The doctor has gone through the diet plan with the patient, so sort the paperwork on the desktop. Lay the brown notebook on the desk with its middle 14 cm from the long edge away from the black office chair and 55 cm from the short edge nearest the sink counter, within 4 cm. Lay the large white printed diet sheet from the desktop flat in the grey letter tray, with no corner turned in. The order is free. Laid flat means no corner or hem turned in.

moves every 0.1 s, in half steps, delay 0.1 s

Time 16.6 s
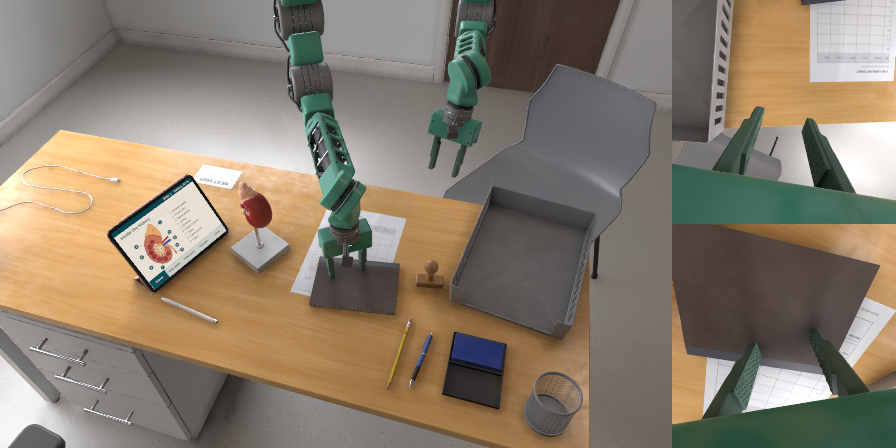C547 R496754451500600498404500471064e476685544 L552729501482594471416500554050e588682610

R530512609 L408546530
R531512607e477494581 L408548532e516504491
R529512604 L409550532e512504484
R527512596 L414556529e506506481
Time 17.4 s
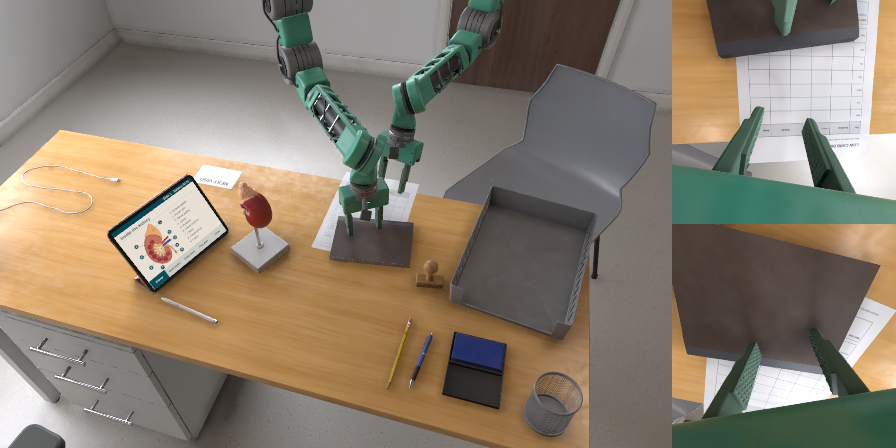C547 R506754480500600499404500472064e468684567 L523752510482594471416500554050e591685604

L499526504
hold
hold
hold
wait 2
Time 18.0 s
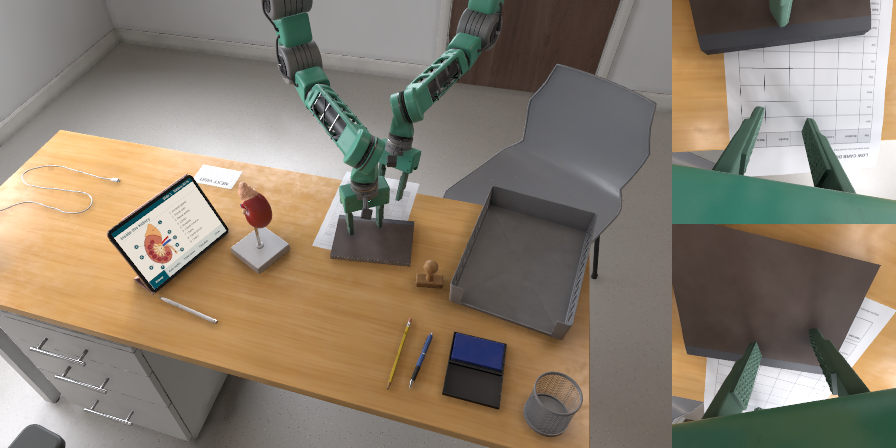C547 R507754480500600499404500472064e468684567 L523755510481594471416500554050e591686604

L504500503
L503500505
hold
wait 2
L503510496
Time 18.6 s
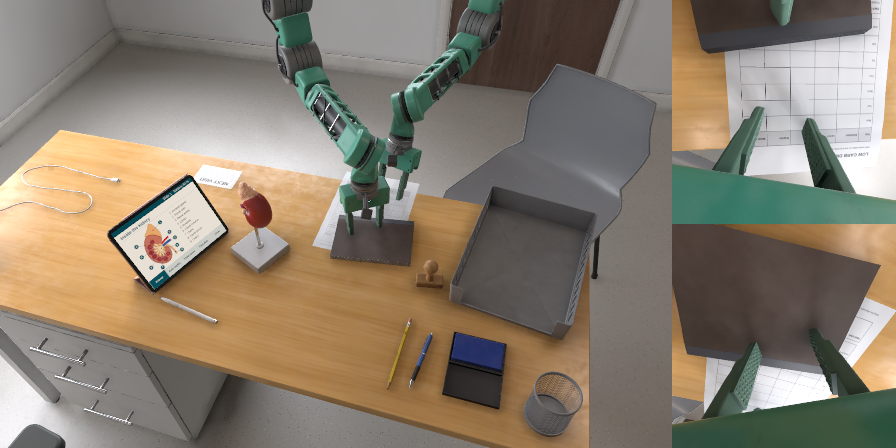C547 R507754480500600499404500472064e468684567 L523755510482594471416500554050e591685604

R500510510 L504516491
L504514493
R496510507
R489510496502502500500 L504510503
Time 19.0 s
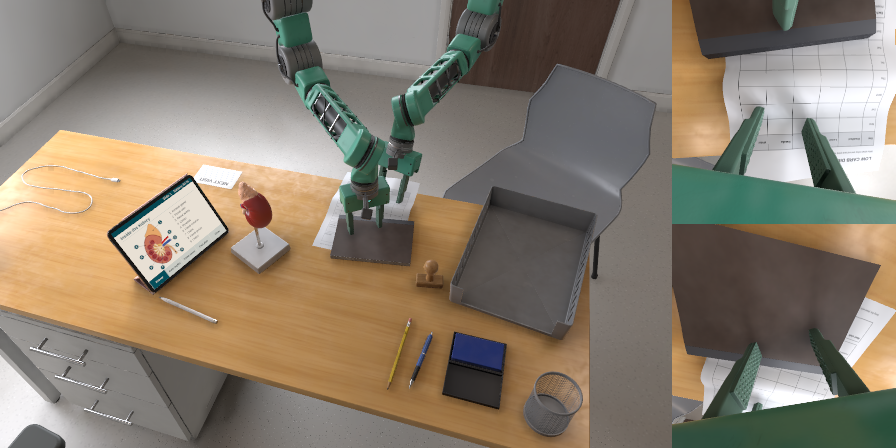C547 R507754481500600499404500472064e468684567 L523756509481594471416500554050e590686604

R476510479
R462510457500506500500
R451510441500508500500
R446510434500508500500
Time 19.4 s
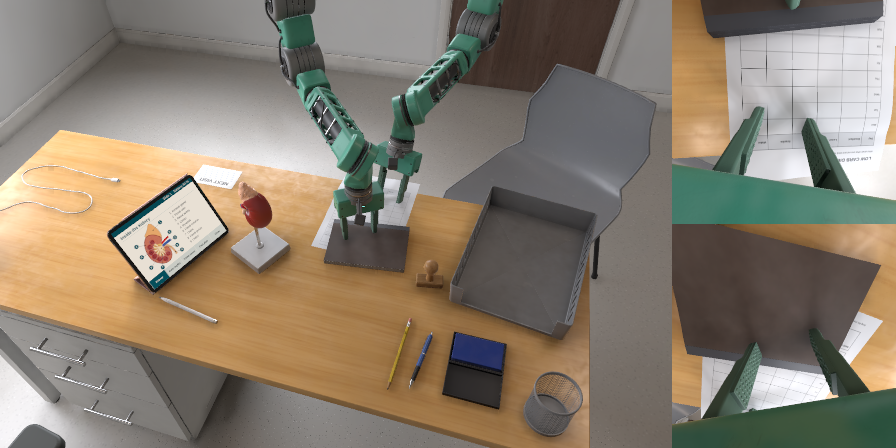C547 R501754473500600500403500476063e471685563 L523756508481594471416500554050e590686603

R445510431500508500500
R445510431500508500500
R445510431500508500500
R448510434500508500500
